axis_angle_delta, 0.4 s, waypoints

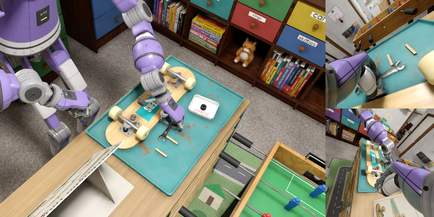R 333 -148 176, 0 -1 -100, 50 87 -1, 0, tips 15 41 124, 24 50 125, 6 50 125, -10 41 61. L 541 114 2, 1 0 -100, -99 -14 -1, 4, tips 18 -31 106, 18 -58 107, 6 -43 74, -10 -40 66. Base. Camera 827 -477 967, -30 53 -79, 80 59 9

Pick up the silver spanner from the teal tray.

right position: 0.0 0.0 0.0; thumb: 0.0 0.3 -0.1; index: 0.0 -0.2 0.0; middle: 0.0 -0.2 -0.1; ring: 0.0 0.0 0.0
left position: -0.2 0.0 -0.2; rotation: 0.42 0.89 -0.20 0.3; gripper: 0.0; thumb: 0.0 -0.4 -0.1; index: 0.0 0.4 -0.1; middle: 0.0 0.0 -0.5; ring: 0.0 0.0 -0.5
base: 0.0 0.0 0.0
